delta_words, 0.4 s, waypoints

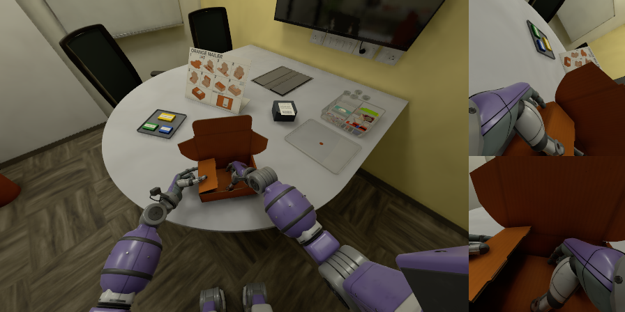R -28 595 342, -51 86 -3, -7 0 100, 50, tips 16 2 124, 15 92 125, 6 43 74, -10 40 66. L -140 539 333, 84 10 53, 52 -41 -75, 51, tips 18 -2 125, 15 -92 125, 6 -44 75, -10 -40 66. Base. Head -6 52. Camera 1362, 0 79 62, 100 0 0

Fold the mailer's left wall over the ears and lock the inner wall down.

R right 3 up 43 near 8 ccw 4 tipright 4t491500499i500499501r500500500 L right 3 down 7 tipaway 1 cw 1 tipleft 2 close 1t494499500i500500500m500500500r500500500 B500500500 E500500
